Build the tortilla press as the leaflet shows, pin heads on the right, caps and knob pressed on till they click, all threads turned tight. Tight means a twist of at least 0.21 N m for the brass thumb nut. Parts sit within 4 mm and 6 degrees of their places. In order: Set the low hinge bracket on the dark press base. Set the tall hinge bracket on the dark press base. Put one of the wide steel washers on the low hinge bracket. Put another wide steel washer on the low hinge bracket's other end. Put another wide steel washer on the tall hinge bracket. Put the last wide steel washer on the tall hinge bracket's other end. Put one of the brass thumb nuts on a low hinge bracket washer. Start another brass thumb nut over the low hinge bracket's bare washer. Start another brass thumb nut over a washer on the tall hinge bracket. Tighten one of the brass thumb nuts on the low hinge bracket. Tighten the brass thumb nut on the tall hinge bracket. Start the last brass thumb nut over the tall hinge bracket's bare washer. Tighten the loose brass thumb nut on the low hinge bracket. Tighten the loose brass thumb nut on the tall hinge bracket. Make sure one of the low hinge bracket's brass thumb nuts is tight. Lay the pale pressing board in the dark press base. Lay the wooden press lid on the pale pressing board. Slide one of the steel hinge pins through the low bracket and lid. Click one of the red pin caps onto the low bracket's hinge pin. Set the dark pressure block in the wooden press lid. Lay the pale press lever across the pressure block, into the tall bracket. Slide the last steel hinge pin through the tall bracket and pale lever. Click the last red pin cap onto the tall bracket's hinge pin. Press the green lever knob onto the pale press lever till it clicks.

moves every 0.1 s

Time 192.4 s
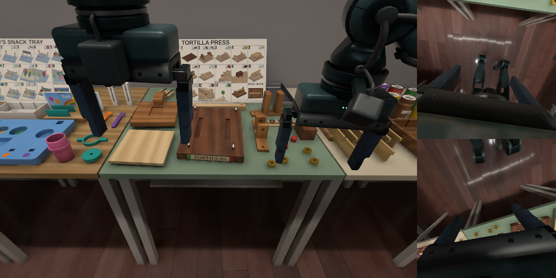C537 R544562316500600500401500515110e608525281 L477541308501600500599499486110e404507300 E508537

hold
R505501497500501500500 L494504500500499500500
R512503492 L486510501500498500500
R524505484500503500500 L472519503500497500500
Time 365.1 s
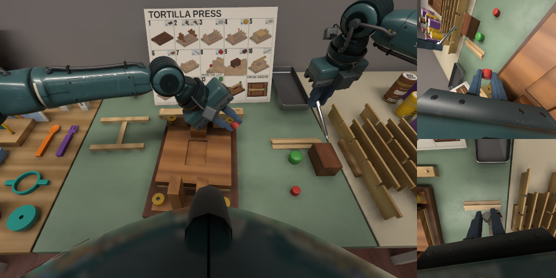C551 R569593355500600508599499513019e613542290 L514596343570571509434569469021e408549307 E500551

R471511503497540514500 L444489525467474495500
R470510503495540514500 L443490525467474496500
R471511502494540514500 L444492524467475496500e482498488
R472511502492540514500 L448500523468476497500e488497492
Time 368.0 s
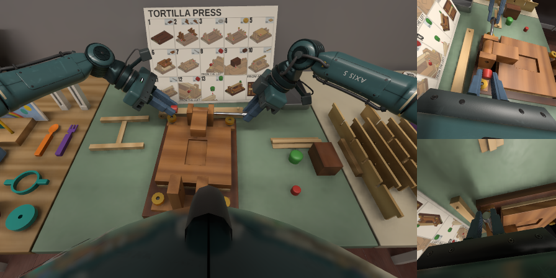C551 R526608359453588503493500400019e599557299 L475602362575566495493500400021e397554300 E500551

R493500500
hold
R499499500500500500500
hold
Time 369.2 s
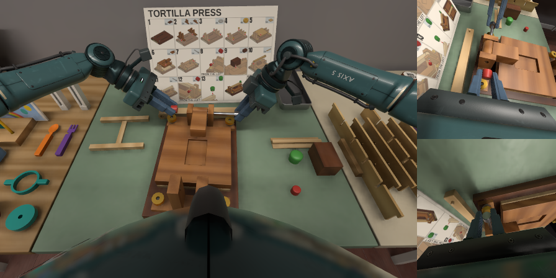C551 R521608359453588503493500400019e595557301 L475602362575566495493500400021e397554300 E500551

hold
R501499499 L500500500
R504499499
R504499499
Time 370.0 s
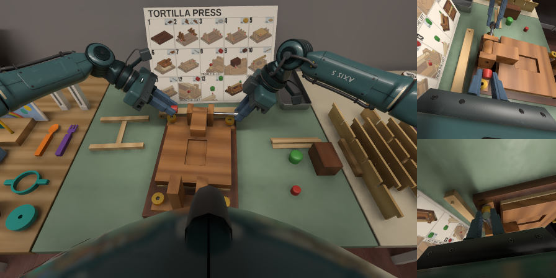C551 R521608359453588504493500400019e596557301 L475602362575566495493500400021e397554300 E500551

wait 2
R501499499
R504500498
R504500498
R501500499
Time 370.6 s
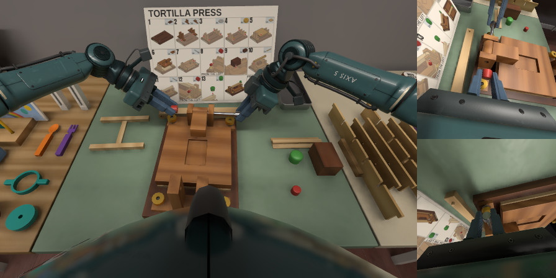C551 R522608359453588504492500400019e597557300 L475602362575566495493500400021e397554300 E500551

R497500499
R495500499
R496500499
hold
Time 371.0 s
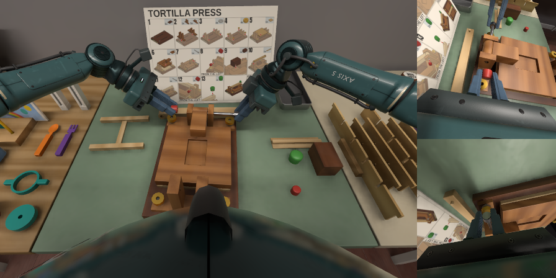C551 R521608359453588504492500400019e596557301 L475602362575566495493500400021e397554300 E500551

R498499499
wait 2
R502499499
R505499498
hold
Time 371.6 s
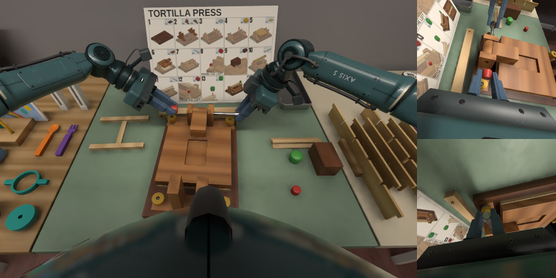C551 R521608359453588504492500400019e597557300 L475602362575566495493500400021e397554300 E500551

R500499499
R497499499
R494499499
R495500499
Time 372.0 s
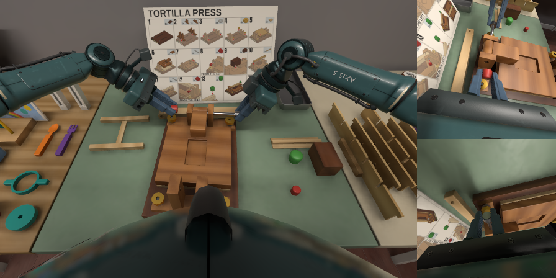C551 R521608359453588504492500400019e596557301 L475602362575566495493500400021e397554300 E500551

hold
hold
R492499500
R485500500e490497507
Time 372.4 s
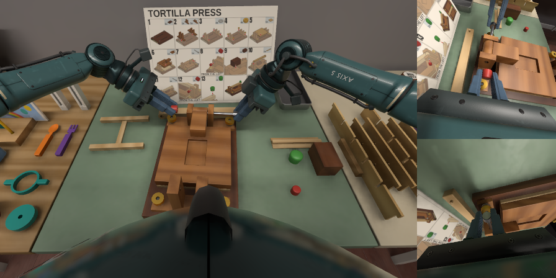C551 R519608359453588504492500400019e595557301 L475602362575566495493500400021e397554300 E500551

R483500500
R484499500
R486499500
R489499500
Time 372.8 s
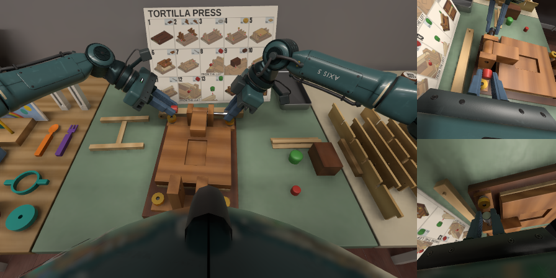C551 R513608359453588504492500400019e591556304 L475603362575566495493500400021e397554300 E500551

R490499500
R492500499
R495500499
hold
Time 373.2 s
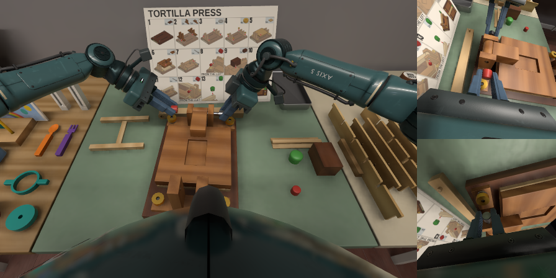C551 R510608360453588504492500400019e588556305 L475603362575566495493500400021e397554300 E500551

hold
R493500500
R487500500
R490500500
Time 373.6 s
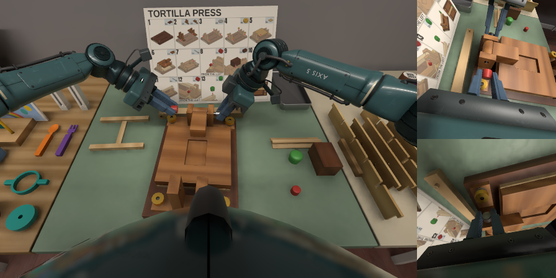C551 R507608360453588504493500400019e586557306 L475603362575566495493500400021e397554300 E500551

hold
hold
hold
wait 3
L503505501500500501500
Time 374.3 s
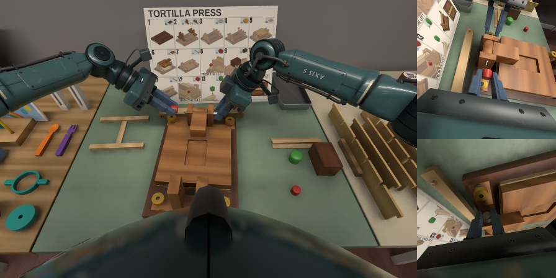C551 R506608360453588504493500400019e586557306 L475603362575566495493500400021e397554300 E500551

L505509502
L506508502
L504504501500499500500
L504502500
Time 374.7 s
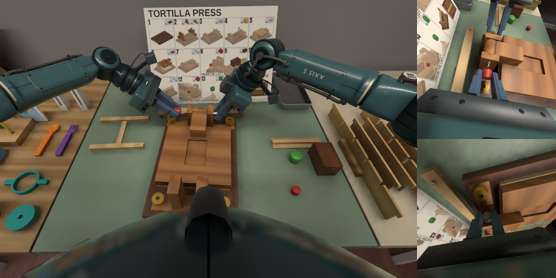C551 R506608360453588504493500400019e586557306 L477605362574567495493500400021e399555301 E500551

L504501500
L504500500
L504500499
L505500499
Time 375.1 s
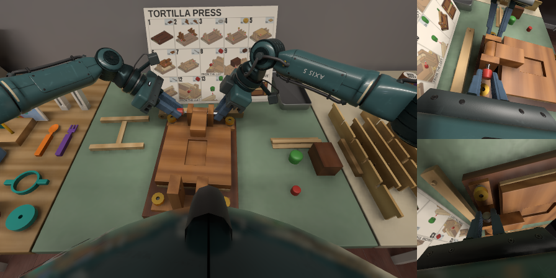C551 R506608360453588504493500400019e586557306 L479606362574567496494500400021e400555301 E500551

L506500500e503496503
L506500500
L505499500
L503499500
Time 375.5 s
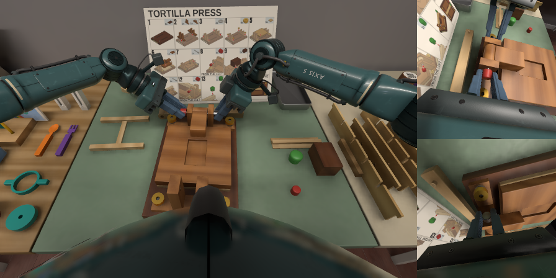C551 R506608360453588504493500400019e586557306 L482606362574567496494500400021e401554302 E500551

hold
L500500500500500500500
hold
L501500500
R497499500 L503500500
R494499500 L506500500
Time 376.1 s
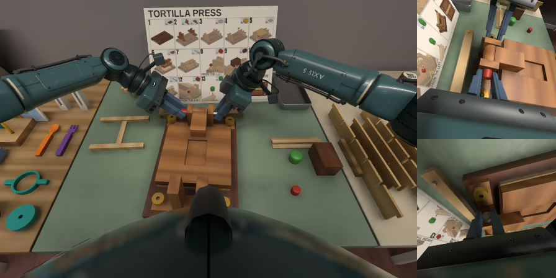C551 R506608360453588504492500400019e586557306 L482606362574567496494500400021e402554303 E500551

R492499500 L507499499
R491500500 L509499499
hold
R492499499 L508500499
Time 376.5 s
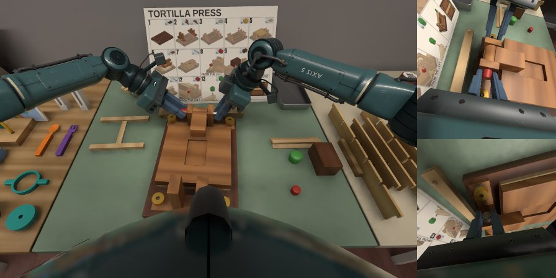C551 R506608360455589504492500400019e585556307 L482606362573568496494500400021e402554303 E500551

R495499499 L505500499
R499499499 L501499499
R501499499 L499499500
R502499499 L498500500
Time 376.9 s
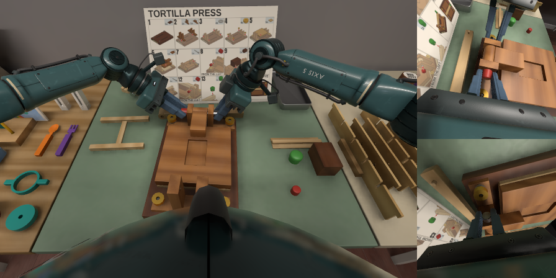C551 R506608360453588504492500400019e586557306 L482606362574567495494500400021e402554302 E500551

hold
hold
R502500500500500500512 L498500500500500500510
R501500500 L499501500
hold
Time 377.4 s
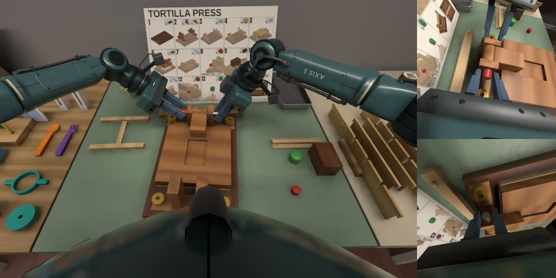C551 R506608360453588504492500400030e586557306 L482606362574567496494500400030e401555302 E500551

L500500500
R500500500
hold
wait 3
R500490500500499499500 L500490501500500502500
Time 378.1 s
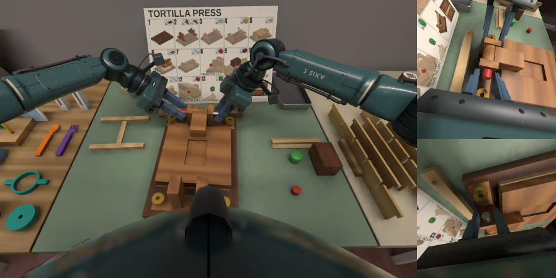C551 R506608360453588504493500400031e586557306 L482606362574567495494500400031e402555302 E500551

R502481499501497499500 L499479502500500506500
R510479496504491497500 L498470506500499514500
R522483492507484494500 L498468513500499521508e518459515
R538493485510476491500 L499478524500499522500e533464519
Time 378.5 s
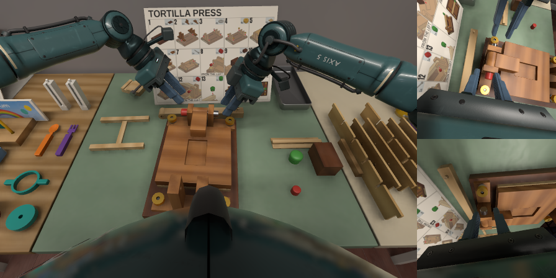C551 R513599357459591503512508401031e589552306 L481593367556582497495499400036e405542307 E500551

R552503479512470489540 L499494530500498521500e545478521
R559509476512466489540 L498514528500498522500e549492518
R561510476511464489540 L497530522501499523500e550501514
R561510475509463488532 L496544513501498524500e548508510
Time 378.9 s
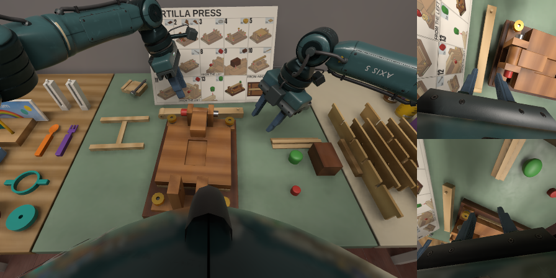C551 R539603346474597502562518423053e606549295 L480601378526597498498498400039e426537314 E500551

R562510476508462487500 L495548506501498525500e545514505
R562510476507462488500 L495538501501499520500e535512502
R561510476505463488500 L497523500501499513500e522509499
R555508477502466489500 L498511500
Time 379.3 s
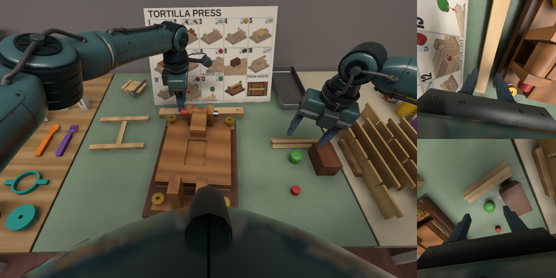C551 R566607335491600501595509471072e619547281 L478615379501600500501500400039e441542315 E500551

R547508480501470491500
R534506486500478493500
R521503492500486496500
R509501497500494498500
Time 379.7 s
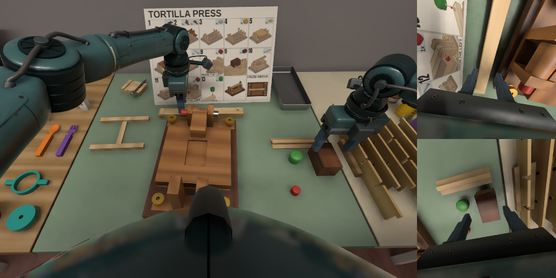C551 R579609330499600500600501500072e625545271 L478615379500600500501500400039e442543315 E500551

hold
R500500500
hold
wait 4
R500507501 L498500501500500492497
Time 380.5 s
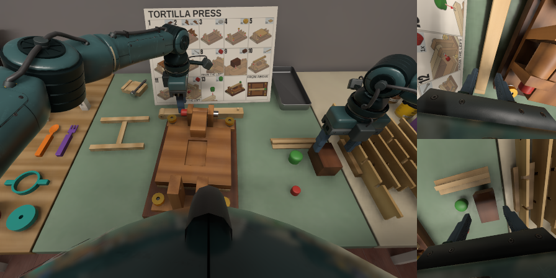C551 R579609329500600500600500500072e625545271 L478615379500600500501500400039e442543315 E500551

R501514501 L497499502501500484500
R501519501 L496498502501500483500
R501521500500499500500 L497498501500500485500
R501518500 L499499501500500491500
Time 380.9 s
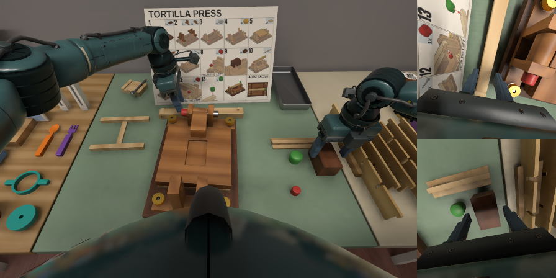C551 R580617330500600500600500501072e625547272 L477615380523597500501500400036e430545314 E500551

R500513500
hold
R500502500
hold
R500500500500500500460
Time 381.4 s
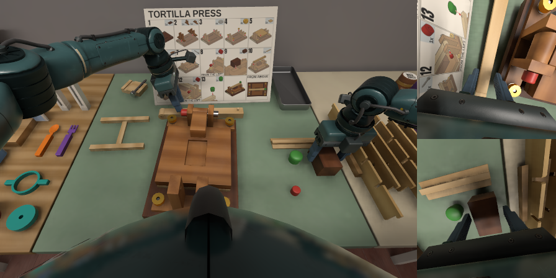C551 R580621330500600500600500501072e624549272 L477615380526597500501500400036e429546314 E500551

R500500500500500500460
R500500500500500500460
R500500500500500500460
R500500500500500500460
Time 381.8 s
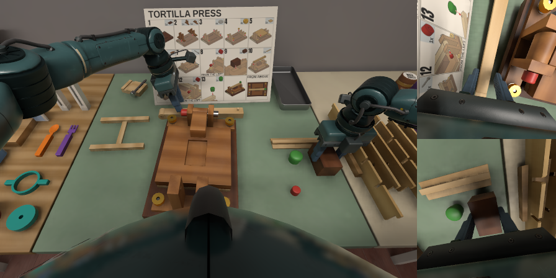C551 R580621330500600500600500501050e624549272 L477615380526597500501500400036e429546314 E500551

R500500500500500500490
R500500500500500500490
R500500500500500500490
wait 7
L499505500
L498512500500499500500
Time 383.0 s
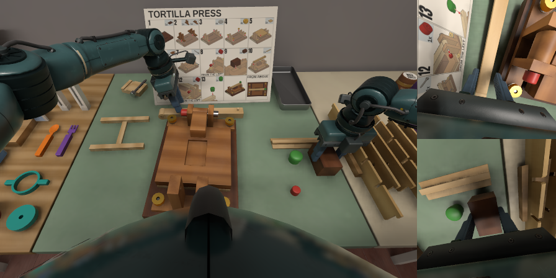C551 R580621330500600500600500501049e624549272 L476616380526597500501500400036e429546314 E500551

L499518501
L500519501
L500517499
L499512500
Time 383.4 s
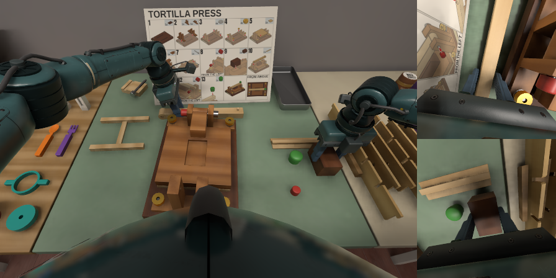C551 R580621330500600500600500501049e624549272 L476624380526597500501500400036e431551314 E500551

L500506500
hold
hold
L500500500500500500464
